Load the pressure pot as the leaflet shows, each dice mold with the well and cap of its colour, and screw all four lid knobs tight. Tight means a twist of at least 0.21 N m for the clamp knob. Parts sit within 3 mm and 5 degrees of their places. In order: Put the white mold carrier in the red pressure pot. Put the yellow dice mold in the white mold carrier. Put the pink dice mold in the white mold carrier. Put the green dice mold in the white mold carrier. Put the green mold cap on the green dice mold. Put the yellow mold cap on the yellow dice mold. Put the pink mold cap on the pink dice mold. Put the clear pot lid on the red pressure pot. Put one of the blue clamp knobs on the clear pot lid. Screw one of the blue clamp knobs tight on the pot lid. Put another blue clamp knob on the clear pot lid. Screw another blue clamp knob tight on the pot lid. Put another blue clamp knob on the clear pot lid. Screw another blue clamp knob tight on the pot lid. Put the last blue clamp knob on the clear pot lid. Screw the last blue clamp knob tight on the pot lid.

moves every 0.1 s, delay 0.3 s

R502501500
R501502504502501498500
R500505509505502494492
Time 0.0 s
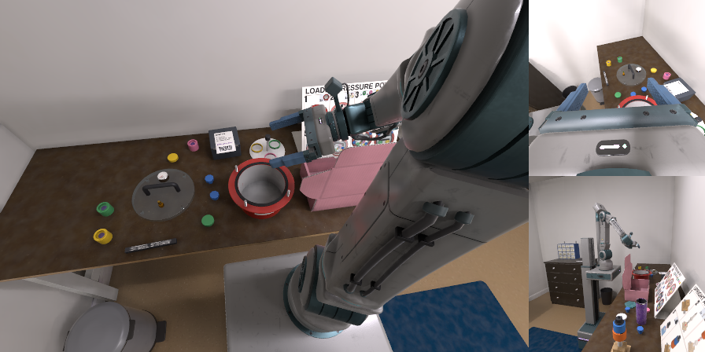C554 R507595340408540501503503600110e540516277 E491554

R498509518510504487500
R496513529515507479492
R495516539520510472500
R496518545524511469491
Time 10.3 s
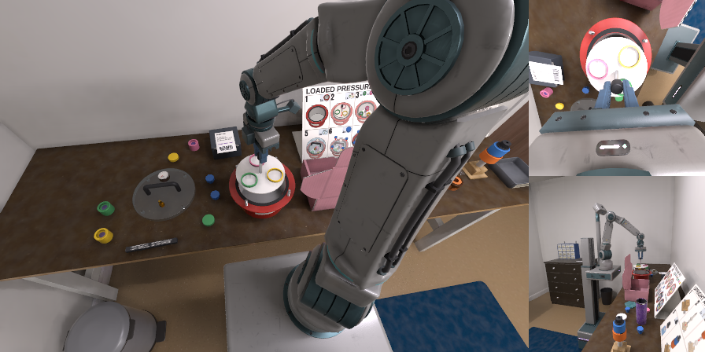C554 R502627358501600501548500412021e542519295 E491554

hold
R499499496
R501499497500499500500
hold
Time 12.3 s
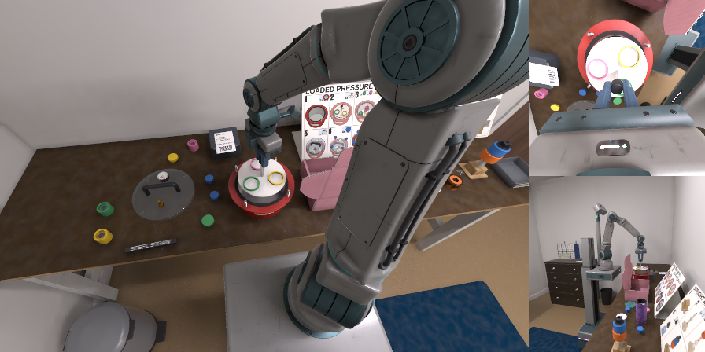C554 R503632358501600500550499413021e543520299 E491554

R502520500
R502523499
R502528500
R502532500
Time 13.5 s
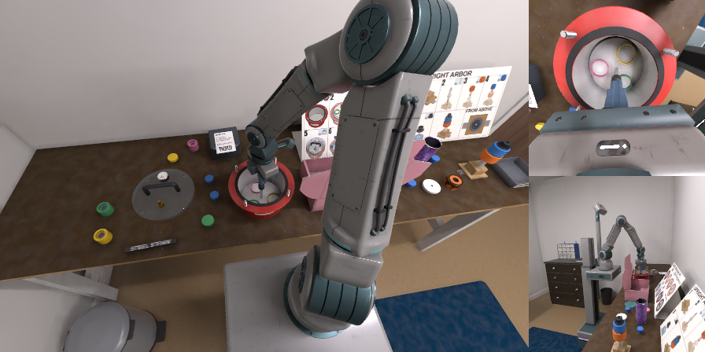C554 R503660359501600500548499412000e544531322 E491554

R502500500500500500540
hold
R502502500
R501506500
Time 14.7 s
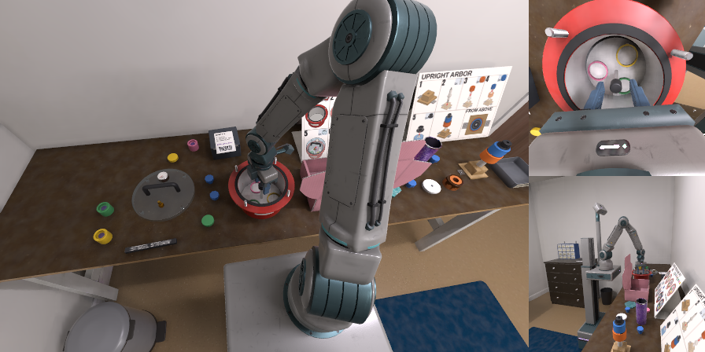C554 R503666358501600500548499412046e542534327 E491554

R502501500500500500460
R502501500500500500460
R502501499499500500490
R502501499500500500490
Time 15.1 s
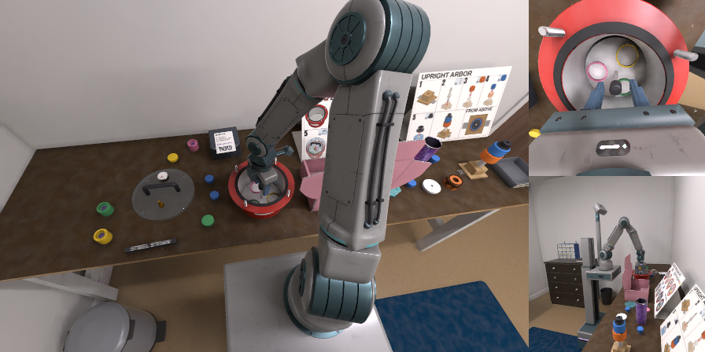C554 R503668358501600500548500412046e541534327 E491554

R502501499500500500490
hold
hold
hold
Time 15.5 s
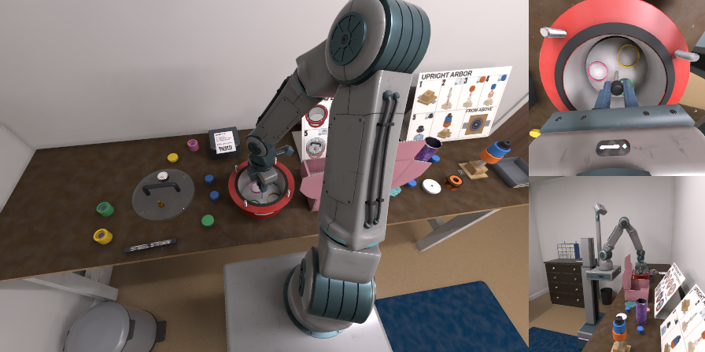C554 R503668358501600500548500412021e541534327 E491554

hold
R502500499
R502499499
R502498500499503500500
R502498501499505500500
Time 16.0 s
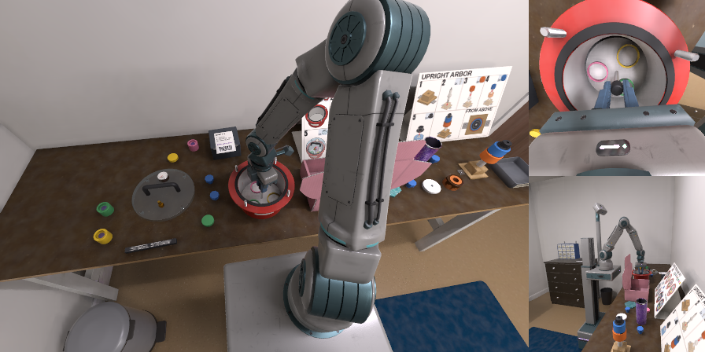C554 R503668358501600500548500412021e541534327 E491554

R501499501499507500500
R501500501500507500500
R501501501
R501502501
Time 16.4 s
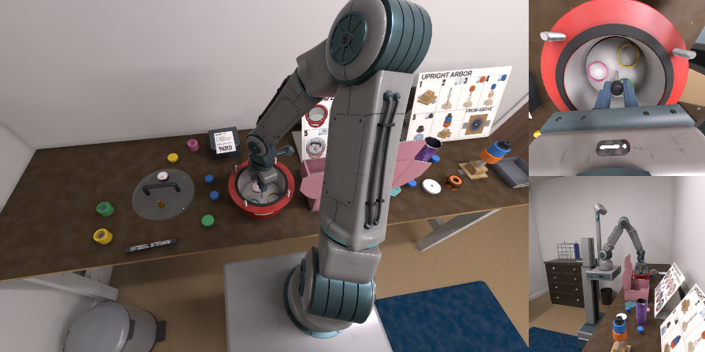C554 R503667359501600500544500410021e541534327 E491554

R501502501
R501502500
hold
hold
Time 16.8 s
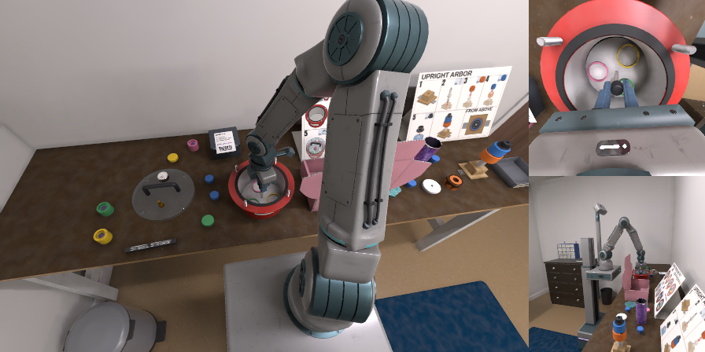C554 R503668359501600500539499408021e540534327 E491554

R502500500
R501499500
R501499501
hold
R501500501
R501501501
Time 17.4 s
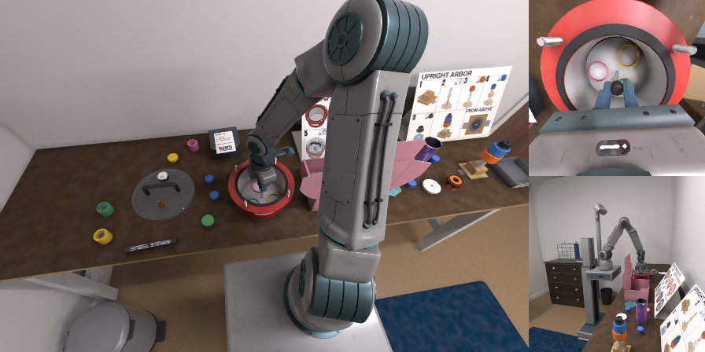C554 R503667359501600500539500408021e540534327 E491554

R501501500
R501501500
hold
hold
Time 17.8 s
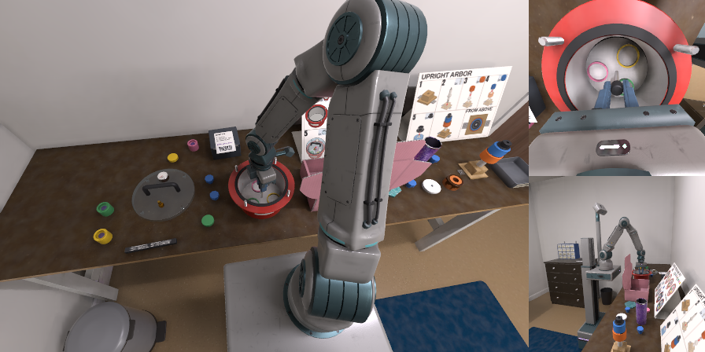C554 R503668359501600500540499408021e540535328 E491554

hold
hold
R501501501
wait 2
R502501501
hold
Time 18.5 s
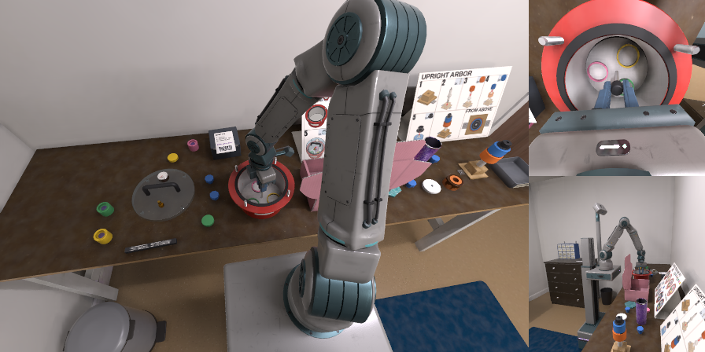C554 R503668359502600499540499408021e540535328 E491554

R502501501501500501519
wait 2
R501500500
R501500500500500500500
hold
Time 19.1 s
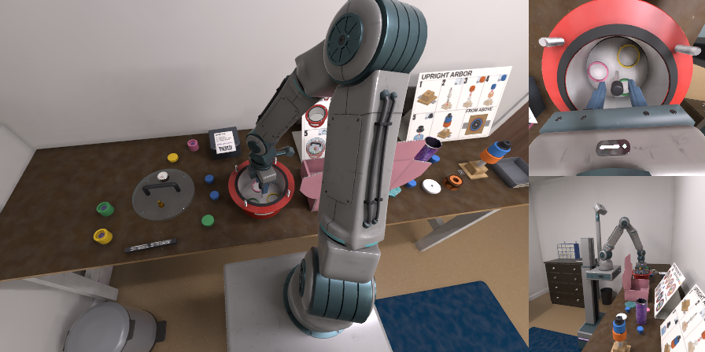C554 R503668360501600500539499408040e541535328 E491554

hold
R501494500
R501487500
R502476501501501501500
R502469504504503502500
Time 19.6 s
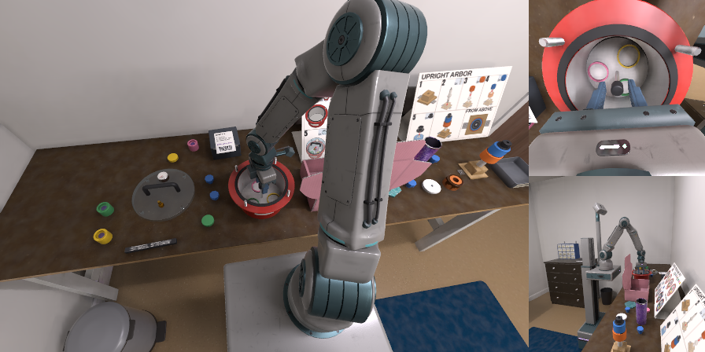C554 R503668360501600500539500408040e540535328 E491554

R503470512511511507500
R504476521518517513500
R506482525519520516500
R507484525518520517500
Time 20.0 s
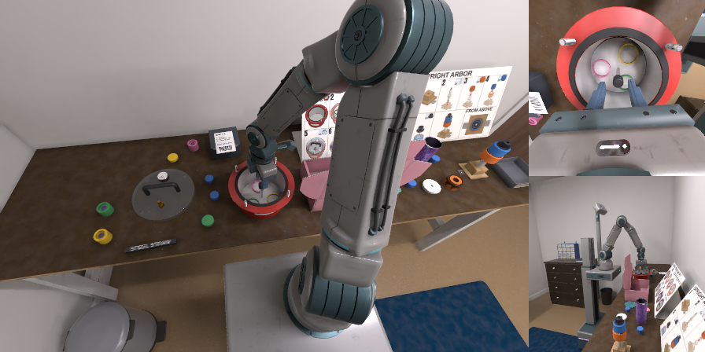C554 R503659360500600503538502407040e543530320 E491554

R509485527518521517500
R513484535519526521500
R517483544518531523500
R527485553512535521500
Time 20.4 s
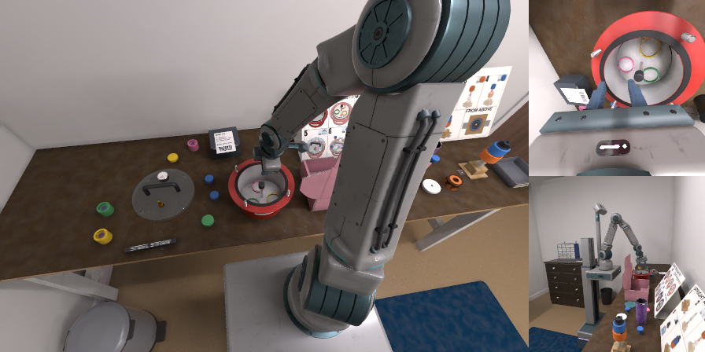C554 R504650370485594531508532406040e542524308 E491554

R534491557506538519500
R535497557502540520500
R532500554501538522500
R528502547500534521500
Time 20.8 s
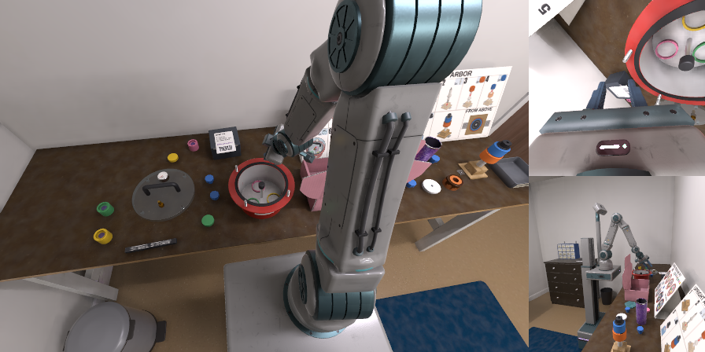C554 R510644386479577560458548423040e535524308 E491554

R525502539499528518500
R517502527500519513500
R511502516500511508500
R506502506500505503500
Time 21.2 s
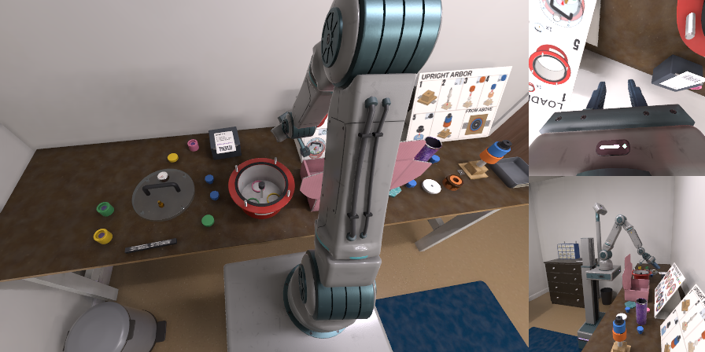C554 R523643408493571570413530461040e536529319 E491554

R502500501
hold
hold
hold
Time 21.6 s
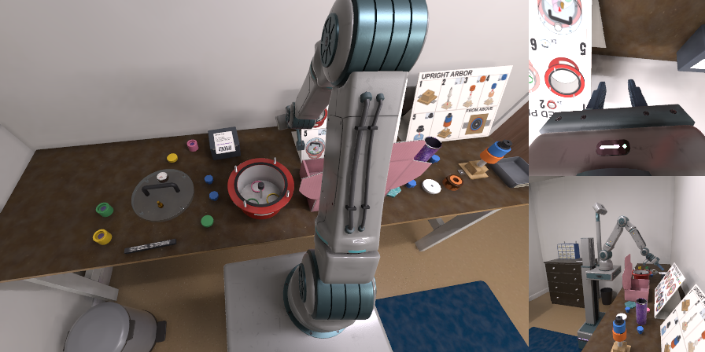C554 R527644416497571571404517479040e536532322 E491554

B500500504
B501500510
B502500519
B503500526
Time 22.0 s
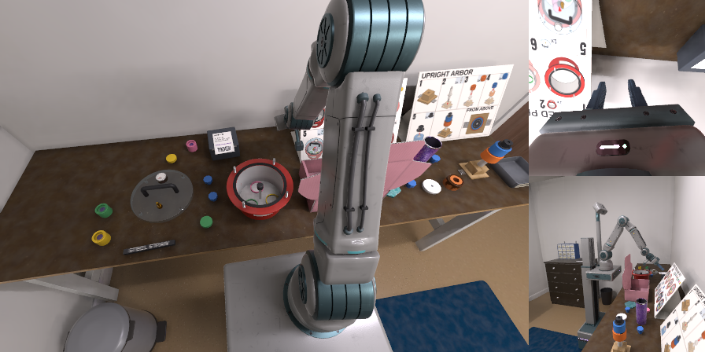C555 R526644415498571571404518479040e533531320 E491554

R500501499 B503500533
B504500539
B505500546
R501500498 B505500552
